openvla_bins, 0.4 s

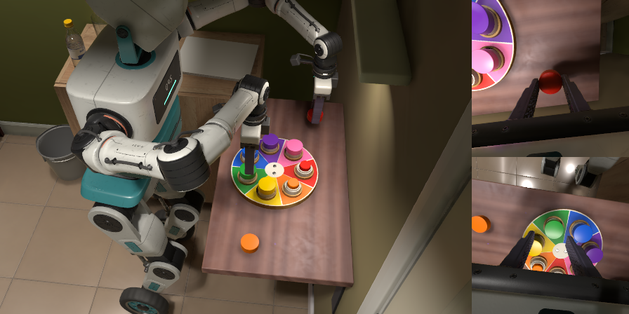R 41 7 1272, 0 64 77, 11 -77 63, 67. L 251 -138 1445, 0 64 77, 10 -77 63, 48. Base. Camera 1094, 0 -64 -77

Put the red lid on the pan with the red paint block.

127 187 93 128 128 128 134 112 167 77 128 128 128 76 128 128 128
